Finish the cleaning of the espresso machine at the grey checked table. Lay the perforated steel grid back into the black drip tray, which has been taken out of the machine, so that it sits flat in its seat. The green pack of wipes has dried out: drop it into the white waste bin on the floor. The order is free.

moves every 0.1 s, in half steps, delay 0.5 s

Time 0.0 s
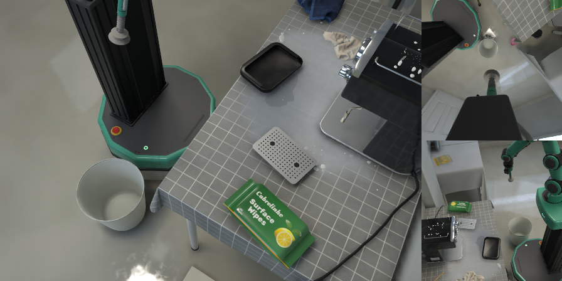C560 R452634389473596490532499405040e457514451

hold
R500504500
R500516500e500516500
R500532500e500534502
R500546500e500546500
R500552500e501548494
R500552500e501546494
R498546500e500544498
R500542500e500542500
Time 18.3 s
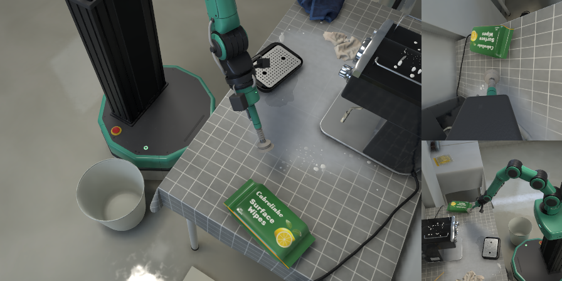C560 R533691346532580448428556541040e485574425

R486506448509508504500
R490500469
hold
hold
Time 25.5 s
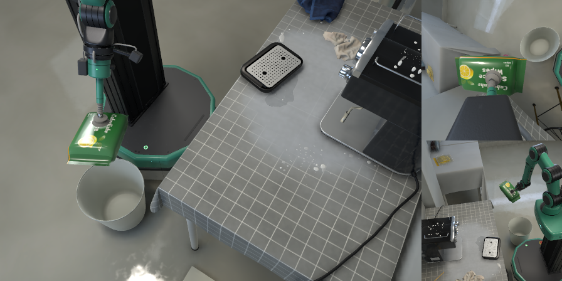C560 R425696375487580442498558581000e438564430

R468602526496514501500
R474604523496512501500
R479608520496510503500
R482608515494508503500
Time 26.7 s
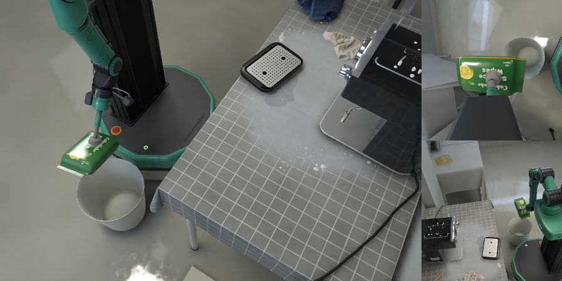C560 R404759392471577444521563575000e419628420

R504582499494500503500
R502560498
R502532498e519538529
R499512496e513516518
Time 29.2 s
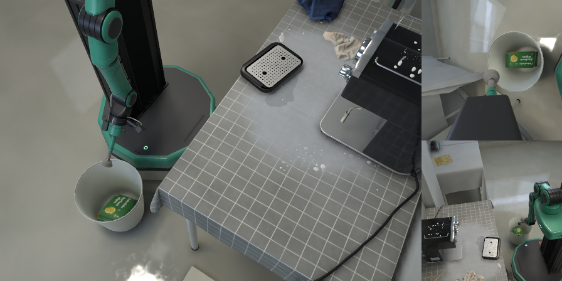C560 R404793393468573440519567571040e426662433

R503458508
hold
hold
hold
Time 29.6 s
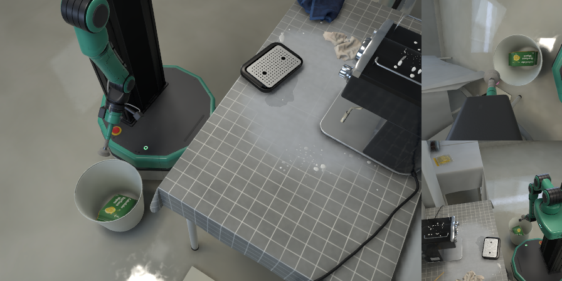C560 R406774395468573440519567572040e422643426

hold
hold
R500496502
R499496504
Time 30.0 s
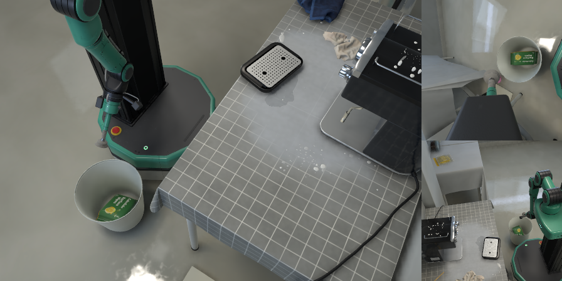C560 R406766397468573440519567572040e422638425

hold
hold
hold
hold
hold
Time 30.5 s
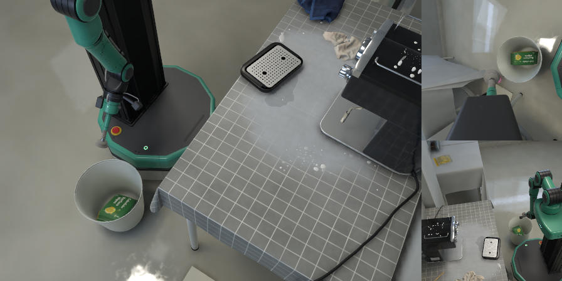C560 R406766397468573440519567571040e421638425

hold
hold
hold
hold
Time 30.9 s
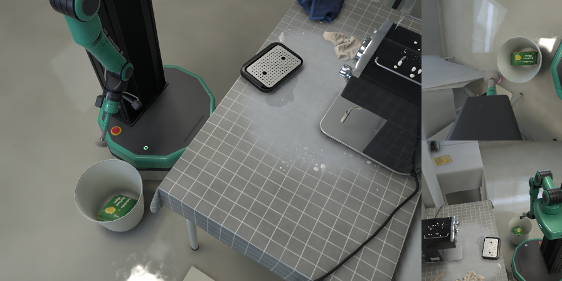C560 R406766397468573440519567571040e421638425

hold
hold
hold
hold
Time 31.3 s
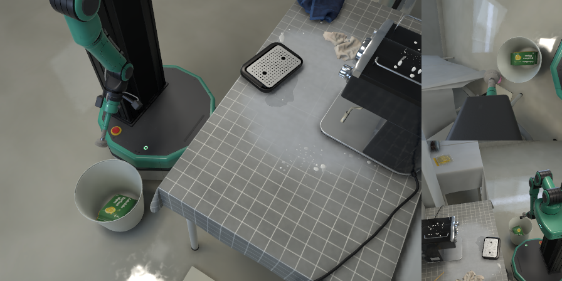C560 R406766397468573440519567571040e421638425

hold
hold
hold
hold
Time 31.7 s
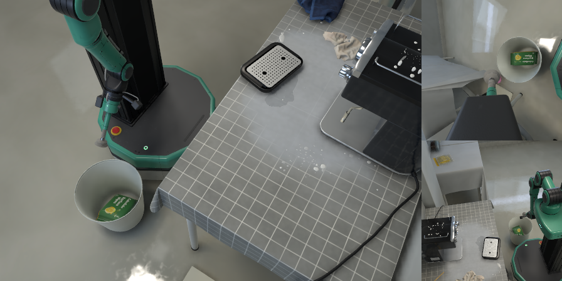C560 R406766397468573440519567571040e421638425

done
